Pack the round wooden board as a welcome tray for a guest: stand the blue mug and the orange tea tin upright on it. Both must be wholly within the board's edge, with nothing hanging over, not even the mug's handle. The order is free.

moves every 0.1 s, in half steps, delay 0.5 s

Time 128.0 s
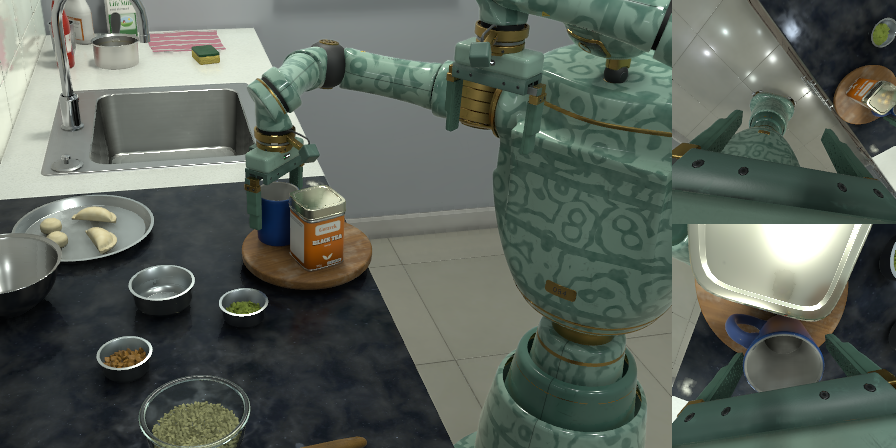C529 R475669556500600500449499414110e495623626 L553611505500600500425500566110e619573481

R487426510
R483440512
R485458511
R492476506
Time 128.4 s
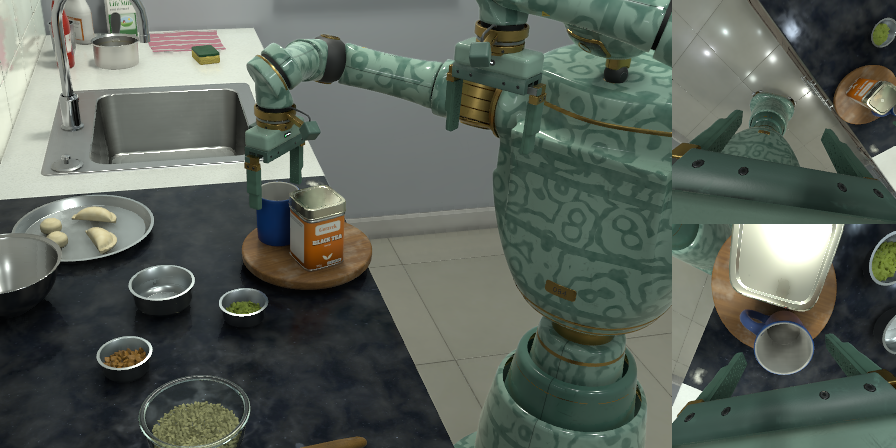C529 R475658556500600499449499414110e495619624 L553611505500600500425500566110e619573481

R496488502
hold
hold
hold
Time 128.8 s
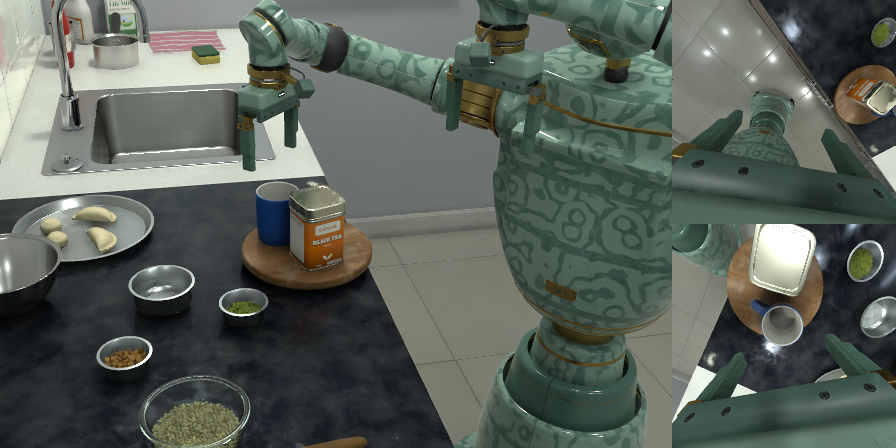C529 R472641558500600499449499414110e495612622 L553611505500600500425500566110e619573481

hold
hold
hold
hold
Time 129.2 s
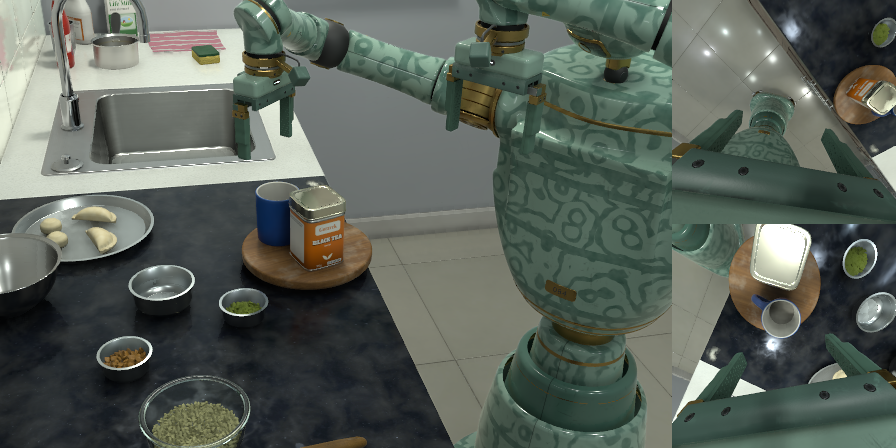C529 R471639558500600500449499414110e495611621 L553611505500600500425500566110e619573481

hold
hold
hold
hold
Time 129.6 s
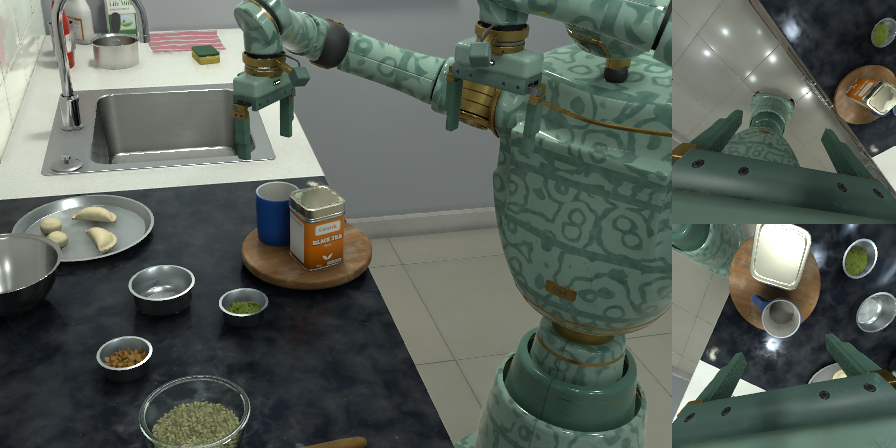C529 R471639558499600500449499414110e495611621 L553611505500600500425500566110e619573481

hold
hold
hold
hold
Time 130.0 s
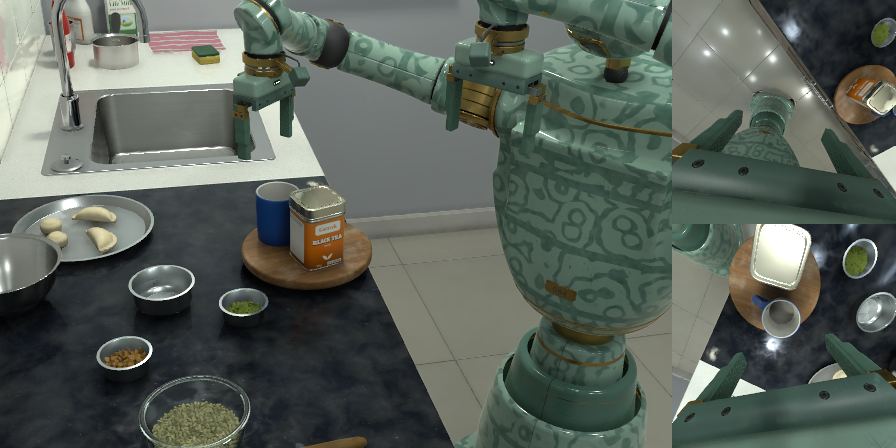C529 R471639558500600500449499414110e495611621 L553611505500600500425500566110e619573481

done
